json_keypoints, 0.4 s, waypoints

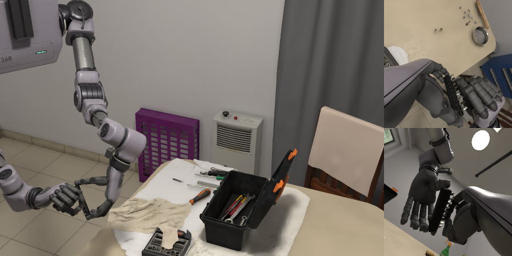R 637 -57 271, 78 46 -41, 33 26 91, 0, tips 15 38 108, 21 49 110, 5 44 68, -12 41 60, -27 38 55. L 605 -34 273, -47 -78 -42, -64 -2 77, 88, tips 13 8 124, 25 -100 124, 5 -91 125, -14 -87 121, -36 -87 109. Base. Camera 1764 -435 1168, -73 49 -48, 56 83 0
{"right": {"points": [543.3, -112.9, 320.4, 634.2, -60.1, 261.7, 640.7, -54.8, 279.8], "thumb": [15.4, 38.3, 108.3], "index": [21.0, 49.3, 109.7], "middle": [5.0, 43.8, 68.1], "ring": [-11.5, 41.0, 59.9], "little": [-27.3, 38.4, 54.5]}, "left": {"points": [661.8, 59.0, 323.0, 570.1, -35.1, 314.4, 639.6, -32.9, 231.4], "thumb": [12.5, 8.1, 123.8], "index": [25.4, -99.8, 124.2], "middle": [5.0, -90.6, 125.0], "ring": [-14.4, -87.2, 121.4], "little": [-36.4, -86.8, 109.5]}, "base": [0.0, 0.0, 0.000]}

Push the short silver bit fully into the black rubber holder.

{"right": {"points": [543.2, -111.1, 319.7, 634.0, -59.3, 259.9, 640.7, -54.0, 278.0], "thumb": [15.7, 42.1, 106.9], "index": [21.0, 44.0, 105.9], "ring": [-11.6, 40.9, 59.9], "little": [-27.5, 39.2, 54.6]}, "left": {"points": [661.6, 58.2, 324.1, 575.1, -35.9, 309.4, 635.0, -33.9, 238.3], "thumb": [15.6, -2.0, 125.8], "index": [24.4, -88.8, 125.9], "middle": [5.0, -91.0, 125.1], "ring": [-14.8, -87.5, 121.4], "little": [-36.9, -87.2, 109.9]}, "base": [-0.3, 0.0, 0.000]}
